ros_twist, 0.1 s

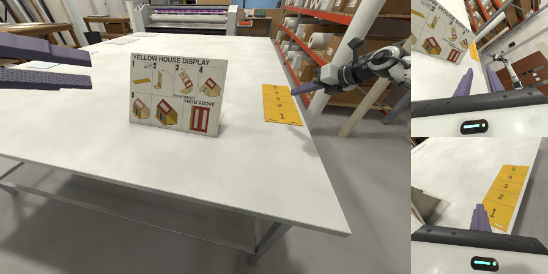R 740 -361 1087, 70 35 -63, 16 -93 -34, 0. L 418 203 1276, 56 -77 -31, -25 -51 82, 41. Base. Head 0 41. Camera 154 0 1363, 75 0 -66, 0 -100 0

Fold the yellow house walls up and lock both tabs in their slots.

right_twist: {linear: {x: 0.099, y: -0.033, z: -0.122}, angular: {x: 0.32, y: 0.01, z: -0.64}}
right_gripper: {position: 0.000}
left_twist: {linear: {x: 0.014, y: -0.016, z: -0.008}, angular: {x: -0.27, y: 0.18, z: 0.03}}
left_gripper: {position: 0.041}
cmd_vel: {linear: {x: 0.000, y: 0.000}, angular: {z: 0.00}}
head: {pan: 0.00, tilt: 0.00}
